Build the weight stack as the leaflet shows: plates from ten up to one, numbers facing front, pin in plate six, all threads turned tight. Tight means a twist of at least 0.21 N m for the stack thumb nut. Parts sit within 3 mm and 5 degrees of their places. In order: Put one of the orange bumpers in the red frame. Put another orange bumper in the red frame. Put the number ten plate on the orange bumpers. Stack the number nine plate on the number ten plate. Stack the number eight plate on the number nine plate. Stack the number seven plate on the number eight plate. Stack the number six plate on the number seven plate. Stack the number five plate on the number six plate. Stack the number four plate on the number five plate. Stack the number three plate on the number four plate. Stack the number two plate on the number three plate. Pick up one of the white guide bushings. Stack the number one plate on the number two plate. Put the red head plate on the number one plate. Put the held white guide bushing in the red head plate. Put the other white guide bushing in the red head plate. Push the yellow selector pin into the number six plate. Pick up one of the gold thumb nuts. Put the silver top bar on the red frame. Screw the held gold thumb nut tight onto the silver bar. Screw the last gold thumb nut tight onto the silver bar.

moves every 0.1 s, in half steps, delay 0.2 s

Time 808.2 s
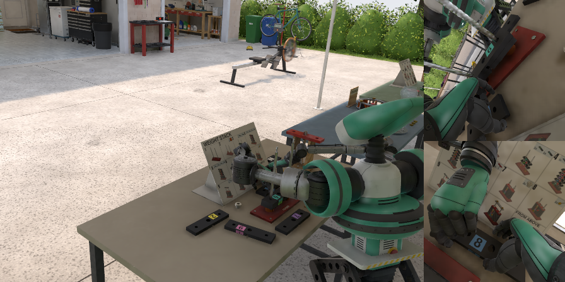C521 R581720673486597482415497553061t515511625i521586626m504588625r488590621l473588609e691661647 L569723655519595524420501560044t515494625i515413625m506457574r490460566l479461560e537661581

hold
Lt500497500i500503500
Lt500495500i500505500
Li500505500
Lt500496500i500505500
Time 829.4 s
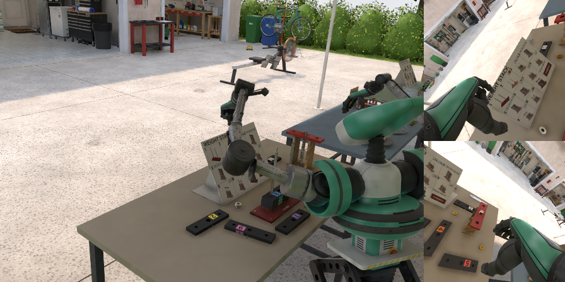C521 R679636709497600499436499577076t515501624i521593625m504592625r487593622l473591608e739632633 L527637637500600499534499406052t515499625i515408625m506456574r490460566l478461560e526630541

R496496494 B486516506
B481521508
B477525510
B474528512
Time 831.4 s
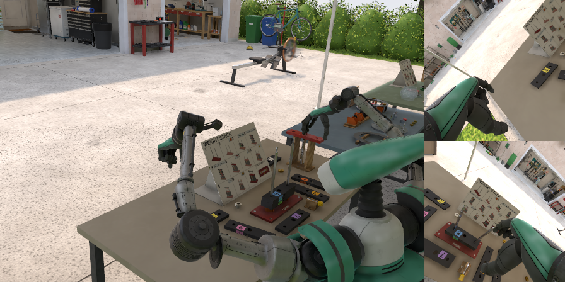C521 R607636621497600499421498562076t515501624i521593625m504592625r487593622l473591608e682632559 L473637519500600499553499415052t515499625i515408625m506456574r490460566l478461560e493630426

B474528512
B478524510
B482520508
B486516507
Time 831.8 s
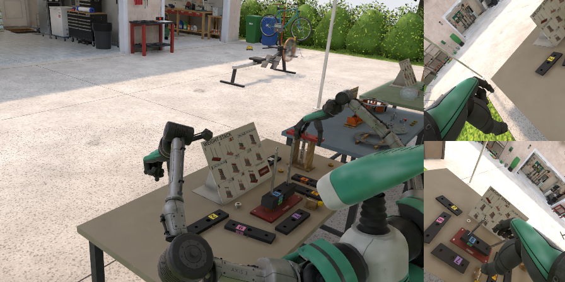C521 R598636606497600499420498559076t515501624i521593625m504592625r487593622l473591608e675632548 L468637500500600499556499417052t515499625i515408625m506456574r490460566l478461560e490630410

B490511505
B494506503
hold
hold
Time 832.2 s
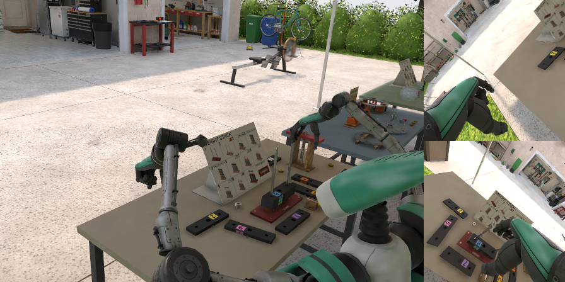C521 R593636598497600499418498558076t515501624i521593625m504592625r487593622l473591608e671632540 L464637489500600499557499418052t515499625i515408625m506456574r490460566l478461560e488630397

hold
hold
hold
hold
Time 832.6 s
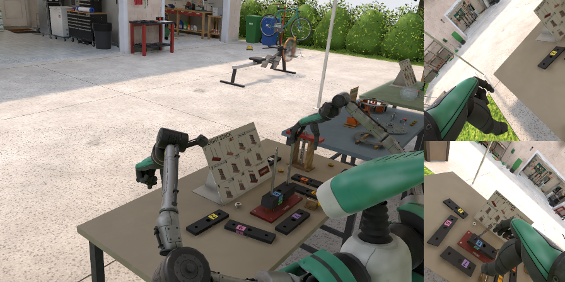C521 R594636598497600499418499558076t515501624i521593625m504592625r487593622l473591608e671632540 L465637490500600499557499418052t515499625i515408625m506456574r490460566l478461560e489630397

hold
hold
R500516500
R500538498
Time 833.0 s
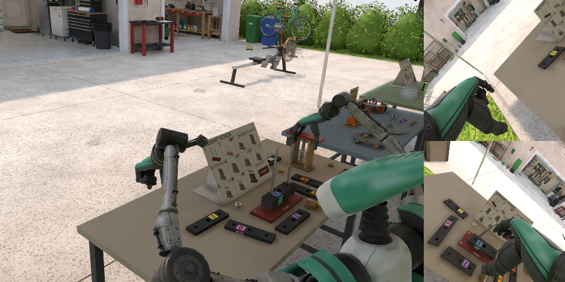C521 R594636598497600499418499558076t515501624i521593625m504592625r487593622l473591608e671632540 L465637489500600499557499418052t515499625i515408625m506456574r490460566l478461560e488630397

R502570498
R502596498
R502618500
R502630498e539542491
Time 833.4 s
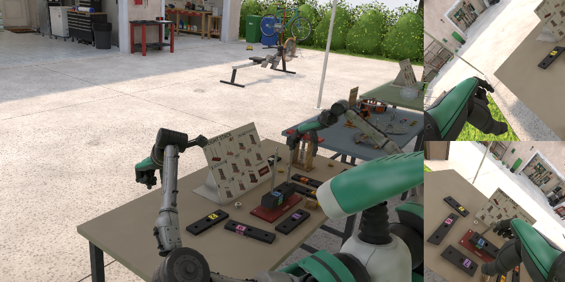C521 R594646598497600499418499558076t515501624i521593625m504592625r487593622l473591608e674635540 L465637489500600499557499418052t515499625i515408625m506456574r490460566l478461560e488630397

R502634498e539538487
R502634496e531534488
R502636498
R502632498
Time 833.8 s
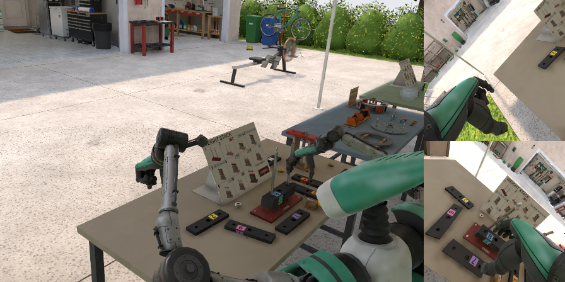C521 R594676598498600499419499558076t515501624i521593625m504592625r487593622l473591608e683646538 L465637489500600499557499418052t515499625i515408625m506456574r490460566l478461560e488631397

R504626498
R502610498
R500582498
R500556498500500500500
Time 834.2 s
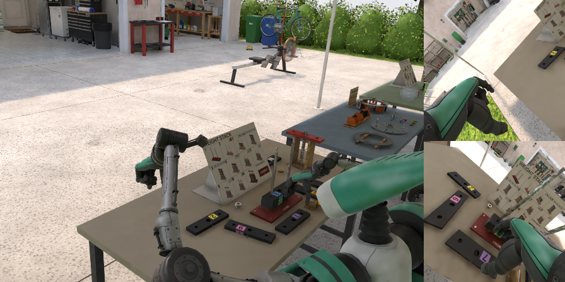C521 R594701598497600498418499558076t515501624i521593625m504592625r487593622l473591608e685652537 L465637490500600499557499418052t515499625i515408625m506456574r490460566l478461560e488630397

R500526500
hold
hold
hold
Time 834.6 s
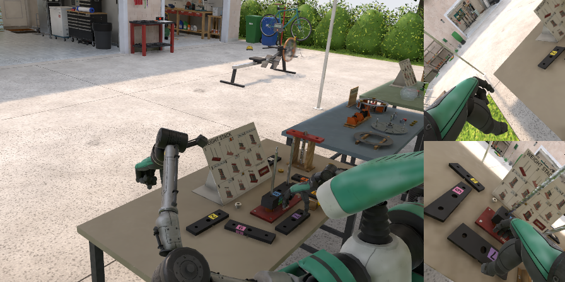C521 R594709597497600498418499558076t515501624i521593625m504592625r487593622l473591608e685654537 L465637490500600499557499418052t515499625i515408625m506456574r490460566l478461560e488630397

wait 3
R500512498t500501500i500499500r500497500l499500500
R498526498t500508500i500495500m500498500
R496546498t500502500i500497500r500498500e494504504
R496556498t500506500i500496500m500497500r500499500
R498552498t500499500i500499500
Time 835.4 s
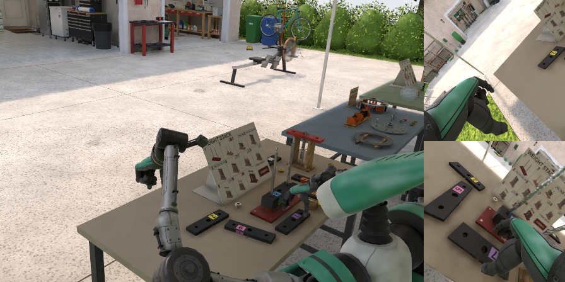C521 R594711597497600498418499558074t515503625i521591625m504592625r487591622l473590609e685655537 L465637489500600499557499418052t515499625i515408625m506456574r490460566l478461560e488630397

R500540498
R500518500i500501500
hold
R500498500
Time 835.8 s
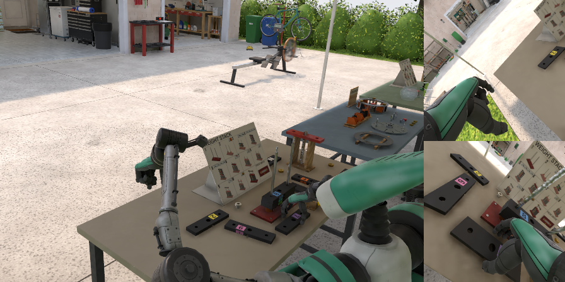C521 R593721597497600498419499558068t515506625i521588625m504589625r487590622l473589609e683656538 L465637490500600499557499418052t515499625i515408625m506456574r490460566l478461560e488630397

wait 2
R502502500t500504500i500494500m500495500r500495500l500497500
R502502498500498500500l500497500
R502502498t500504500m500495500r500495500l500498500
R500502500t500504500i500495500m500495500r500495500l499501499
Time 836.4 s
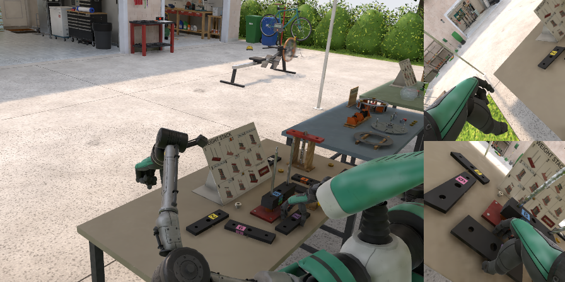C521 R594723597497600498418499558065t515507625i521586625m504587625r487587622l473586610e683657538 L465637489500600499557499418052t515499625i515408625m506456574r490460566l478461560e488630397

Rt500504500i500495500m500495500r500495500l499503498
Rt500504500i500495500m500495500r500495500
Rt500504500i499500500m500495500r500495500l499508498
Rt500504500i500501500m500495500r500495500
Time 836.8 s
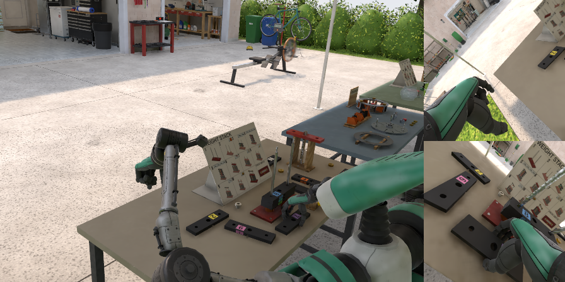C521 R594723597497600498418499557055t515510625i521581625m504581625r487581622l474583611e683657538 L465637489500600499557499418052t515499625i515408625m506456574r490460566l478461560e488630397

Rt500506500i500496500m500499500r500496500
Rt501521497i500488499m500495499r500497500l500502499
Rt503535492i499481497m500491498r500495499l500499500
Rt503539489i499480496m500489497r500494499l500498501
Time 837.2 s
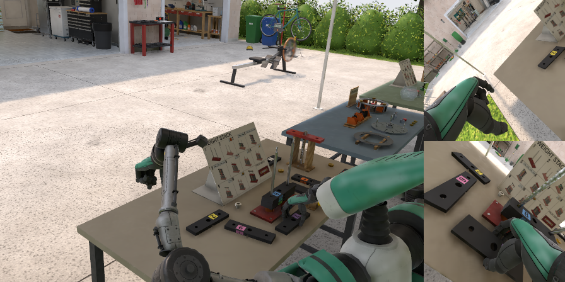C521 R594723597497600498418499557053t515512625i521581625m504579625r487577622l473590609e683657538 L465637489500600499557499418052t515499625i515408625m506456574r490460566l478461560e488630397

Rt503539489i500478496m500487497l500497501
Ri500477496
Rr501494499l500499500
hold
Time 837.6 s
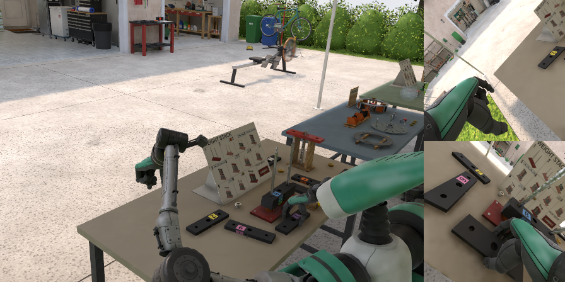C521 R594723597497600498418499557050t516514624i521580625m504578625r487577622l473587610e683657538 L465637489500600499557499418052t515499625i515408625m506456574r490460566l478461560e488630397

hold
R500498498
R500494498l500499500
R500490498
R500484498
R500478500500502500500
R498474500
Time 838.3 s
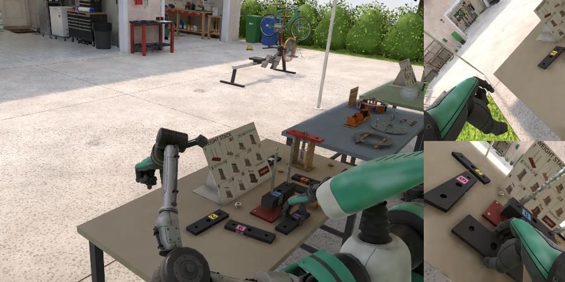C521 R594723597497600498418499557050t516514625i521580626m503578625r488577622l473586610e684657538 L465637490500600499557499418052t515499625i515408625m506456574r490460566l478461560e488630397

R498472500
R498476498t501539488l500499500
R500474500
hold
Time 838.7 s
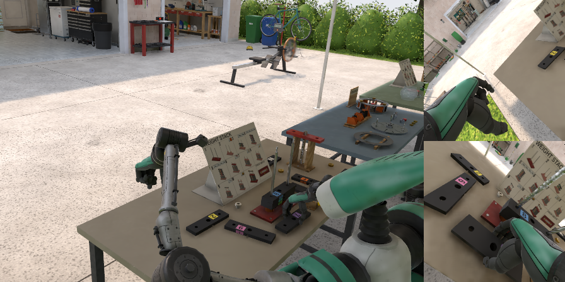C521 R594720597498600498418499558050t516514625i521580626m503578625r488577622l473586610e684656537 L465637490500600499557499418052t515499625i515408625m506456574r490460566l478461560e489630397

hold
hold
hold
hold
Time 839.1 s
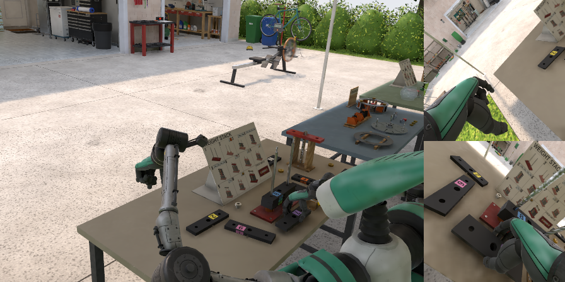C521 R594718597498600498418499558050t516514625i521580626m503578625r488577622l473585610e684656537 L465637490500600499557499418052t515499625i515408625m506456574r490460566l478461560e488630397

hold
R500490496t500539489m501487497l500499500
R500488496
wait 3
R500492498
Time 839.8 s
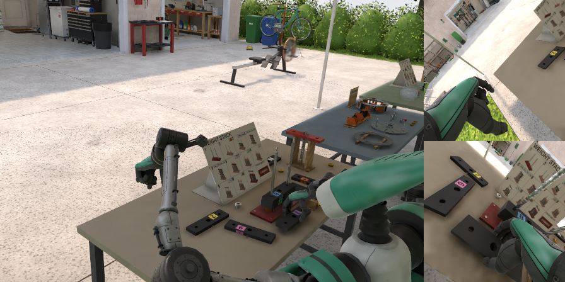C521 R594718597497600498418499558050t515514625i521579626m504578626r488577622l473584610e684656537 L465637490500600499557499418052t515499625i515408625m506456574r490460566l478461560e488630397

Lt500501500i501498500m500500504r500500501
Lt500505500i502493500m499497521r500503512l501501504
Lt500510499i504492500m498475542r498488541l501499526
Lt500512499i505490499m498452545r497459554l497476546
Li504493499m499442530r497435542l492441540
Lm500465511r499450518l492437518
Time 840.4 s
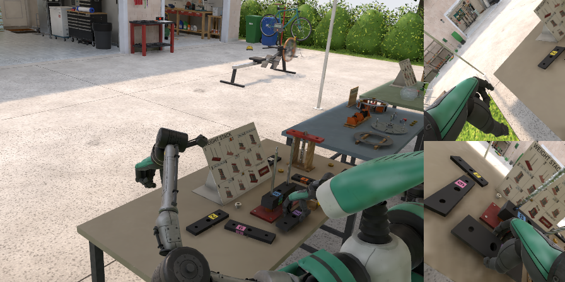C521 R594718597497600498418499558050t515514625i521579626m504578626r488577622l473584610e684656537 L465637490500600499557499418067t515506624i518400625m505446606r490459593l480464575e488630397

Lm500480500l497460499
Lm500492499r501487498l500484494
Lr500491498l500494497
Lt500497501m500501500r500496498l500498499
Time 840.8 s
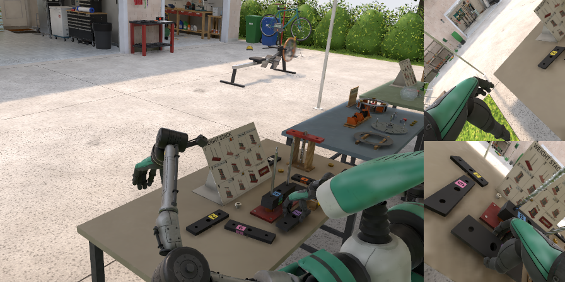C521 R594718597497600498418499558050t515514625i521579626m504578626r488577622l473584610e684656537 L465637490500600499557499418096t515512623i521394624m504396625r487400623l472400605e488630397

R500482498 L500508496500504500500t500491501i500506501m500508500r500506499l500506503
R500470498 L502522494500512500500i500511501m500512500r500512500l500509504
R500448498 L503548490500526500500i500509501m500510500r500511500
R500428496 L503574486502540498500t500495500m500505500r500505500l500501501
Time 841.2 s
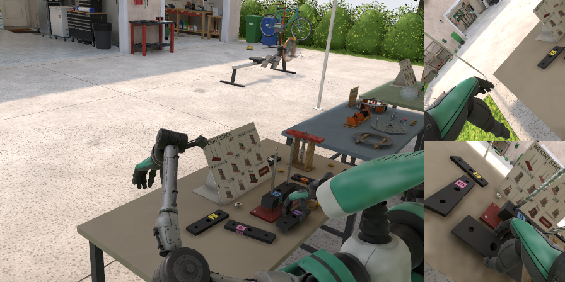C521 R594717597498600498418499558050t515514625i521579626m504578626r488577622l473584610e684656537 L465639490500600499556499417093t515506624i521398625m504399625r488399621l472400605e488631397

R500406498 L503598482502550496500t500498500m500501500r500502500l500501501
R500388498e500472500 L503614482502558496500t500490501i500504500m500502500
R500376498e498468500 L505622482500564498500t500498500i500501500m500501500l500501501
R500372498e492470503 L505626482500566498500t500495500
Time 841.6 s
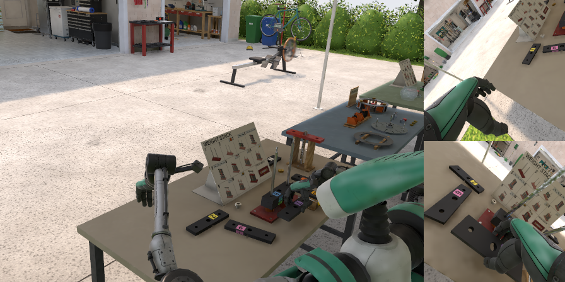C521 R594701597497600498418499558050t515514625i521579626m504578626r488577622l473584610e685652537 L466658487501600499524499403079t515500624i521406626m504407625r488407621l472405607e488641389

R500374498e488472505 L505626482500566498500t500502500i500501500
R500374498e483470507 L503626482500564496500t500502500i500501500l500499500
R500372498e477466508 L505616484500560496500
R500372498e473464510 L505606484500556498500
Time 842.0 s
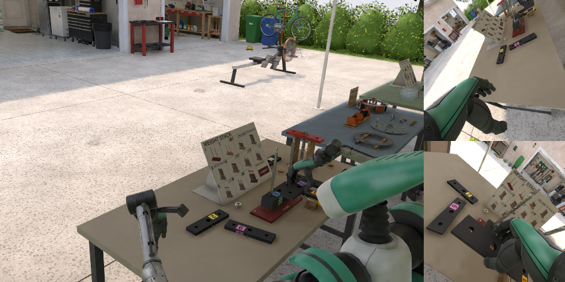C521 R594680597498600498418499558050t515514625i521579626m504578626r488577622l473584610e684648537 L467681485502600498484499401075t515497625i521407626m504407625r488407621l472407608e488646385

R500372498e471462508 L505582488500544500500
R500376496e465458508 L503560490500532500500
R500384496 L500530494502518500500
R500402496
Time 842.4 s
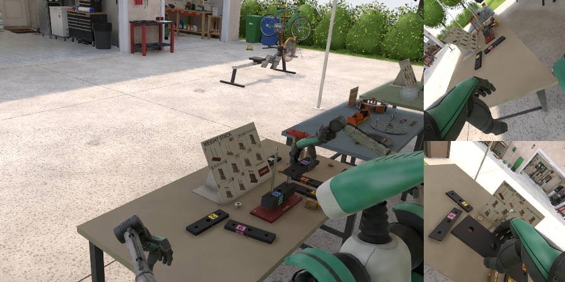C521 R594656597498600498418499558050t515514625i521579626m504578626r488577622l473584610e680641539 L468700482503600497451499413076t515499625i521407626m504407625r488407621l472406607e487650388

R500424498
R500442498 L500496498500500500500
R502464498
R500480496 L502498498
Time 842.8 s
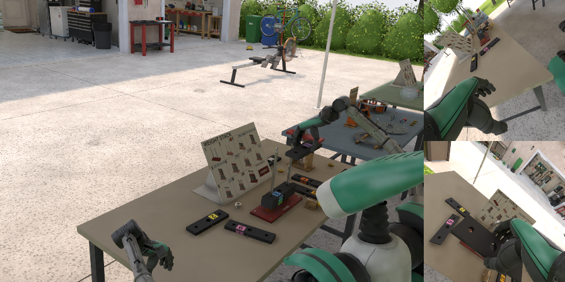C521 R594639597498600498418499558050t515514625i521579626m504578626r488577622l473584610e673634540 L468703482503600497447500415076t515499625i521407626m504407625r488407621l472406607e487650390

hold
hold
hold
hold
hold
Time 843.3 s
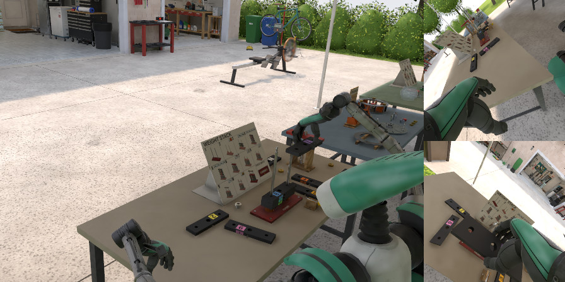C521 R594636597498600498418499558050t515514625i521579626m504578626r488577622l473584610e671633540 L468703482503600497446499416076t515499625i521407626m504407625r488407621l472406607e487650390

R502492496 L498498496
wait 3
L500500498 B500501499
B499503497
B498506495
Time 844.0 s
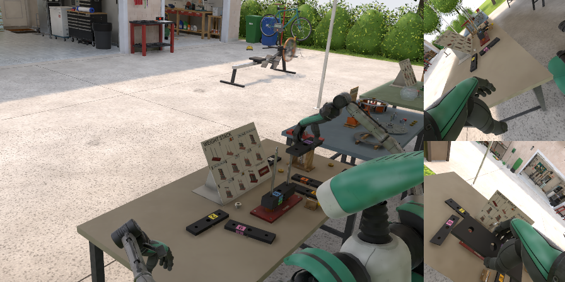C521 R594637597498600498418499558050t515514625i521579626m504578626r488577622l473584610e672633540 L467703481503600497446499416076t515499625i521407626m504407625r488407621l472406607e487650390

B498509492
B497513489
Rt503539488i499478495m501487496r500494499l500499500 B497516485
B496519483
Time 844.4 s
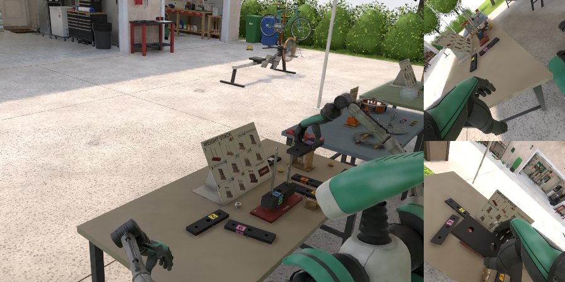C521 R595637595498600498419499559050t515514625i521579626m504578626r488577622l473584610e672633536 L467703482503600497445499416076t515499625i521407626m504407625r488407621l472406607e483650390

B495522480
B494525477
B494528474
B494530472
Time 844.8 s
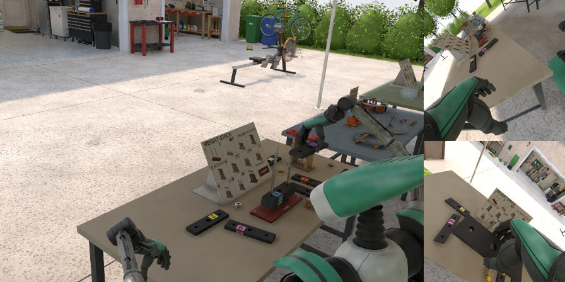C521 R598637590498600498422499563050t515514625i521579626m505578626r487577622l473583610e671633526 L464703483503600497441499419076t515499625i521407626m504407625r488407621l472406607e475651391

B493533470
B492536467
B492539464
B491542462
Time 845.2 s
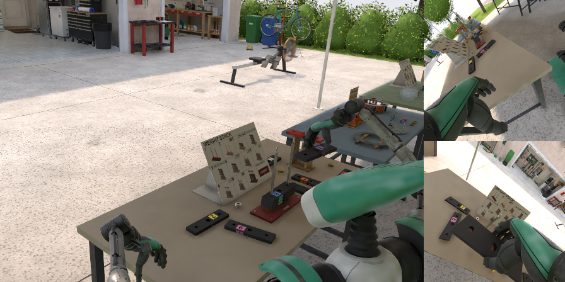C521 R602637582497600498427499568050t516514625i521579626m505578626r487577622l473583610e671633515 L460703485503600497435499424076t515499625i521407626m504407625r488407621l472406607e467650392

B491544460
B491546458
B491548456
B490551454
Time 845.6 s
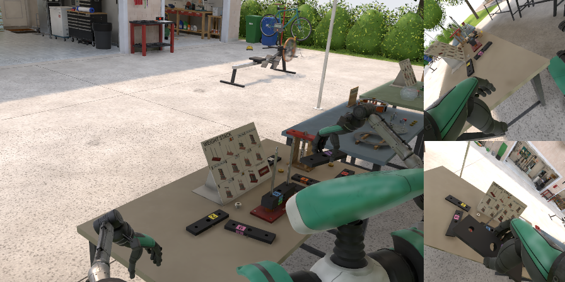C521 R606637570497600499435499576050t515514625i521579626m505578626r487577622l473583610e668633496 L456703489502600496428499431076t515499625i521407626m504407625r488407621l472406607e452650395

B489553452
B489555450
B489556449
Rt501539488i500478495 B489558447
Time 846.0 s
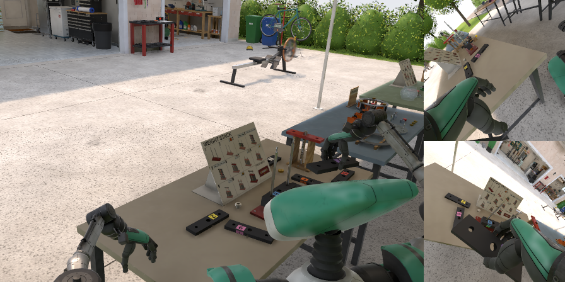C521 R610637555497600499445499584050t516514625i521579626m505578626r487577622l473583610e661633474 L450703494502600496419499441076t515499625i521407626m504407625r488407621l472406607e434650402

B489559446
R498492498 B489561444
B488562444
B488563442
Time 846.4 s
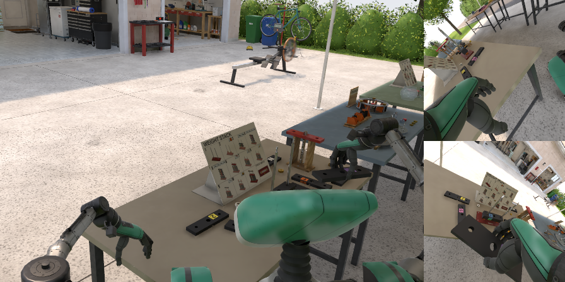C521 R612637537497600499458499591050t515514625i521579626m505578626r487577622l473583610e651633449 L445703501501600496411499454076t515499625i521407626m504407625r488407621l472406607e415650412

B488564442
B488565441
B488565441
B488565440
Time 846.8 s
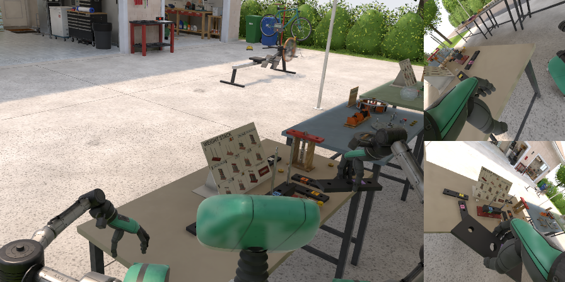C521 R610637515497600500475499597050t515514625i521579626m505578626r487577622l473583610e630633419 L439703510501600496404499470076t515499625i521407626m504407625r488407621l472406607e392650430

B488566440
B488566440
B488566440
B488565441
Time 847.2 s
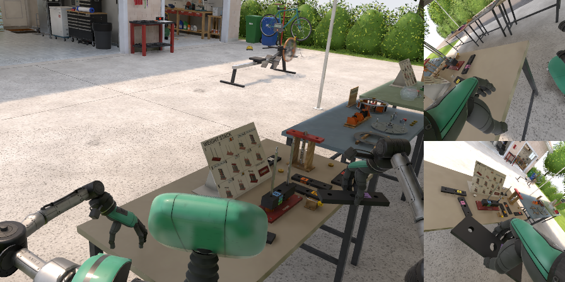C521 R606637495497600501492499600050t515514625i521579626m505578626r487577622l473583610e609633397 L436703519500600496401499487076t515499625i521407626m504407625r488407621l472406607e376650448

B488565441
B488565441
B488564441
B488563443
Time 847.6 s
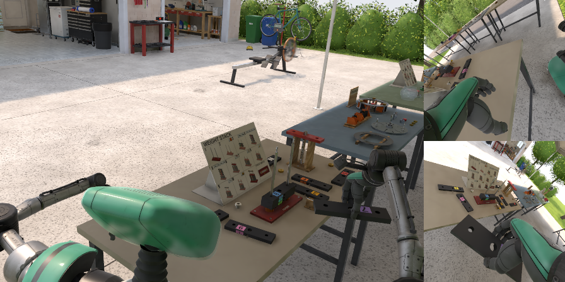C521 R598637479497600501507499600050t515514625i521579626m505578626r487577622l473583610e590633383 L434703527499600496400499502076t515499625i521407626m504407625r488407621l472406607e366650463

B488562444
B488561445
B489559445
B489558447
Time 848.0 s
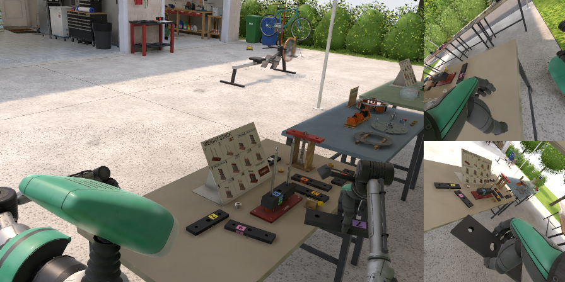C521 R588637462497600502523499597050t515514625i521579626m505578626r487577622l473583610e564633369 L434703537499600496402499518076t515499625i521407626m504407625r488407621l472406607e356650485

B489556449
B489555451
B490553452
B490551453
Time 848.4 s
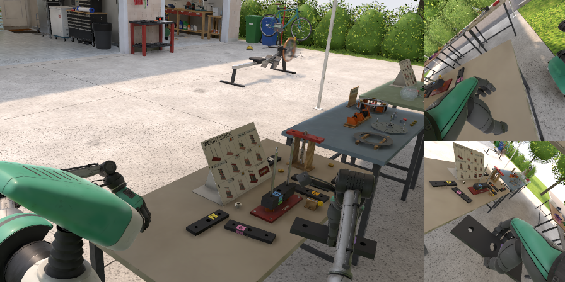C521 R574637447498600502539499592050t515514625i521579626m505578626r487577622l473583610e533633359 L435703547498600496406499534076t515499625i521407626m504407625r488407621l472406607e349650511

B490548455
B490546458
B491544460
B492542462
